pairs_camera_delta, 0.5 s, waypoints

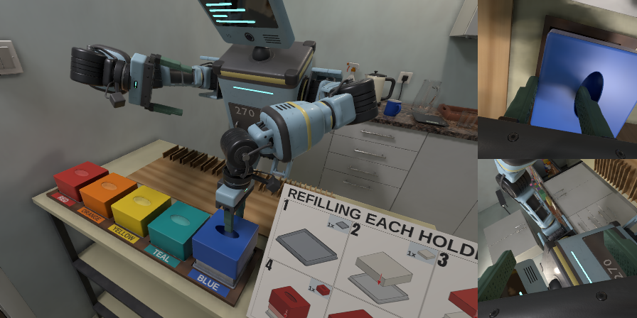R -146 -173 581, 93 17 33, -34 73 59, 110. L -11 158 581, -6 87 49, -46 41 -79, 47. Base. Camera 1339, 5 -87 -49

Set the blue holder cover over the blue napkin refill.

R: position x=+0 y=+0 z=+0 rotation rx=+0.0 ry=+0.1 rz=+0.1 | L: position x=-6 y=+15 z=+18 rotation rx=-3.5 ry=+0.0 rz=-1.4 grip=-6 | base forward=+0 left=+0 turn_left=+0.0
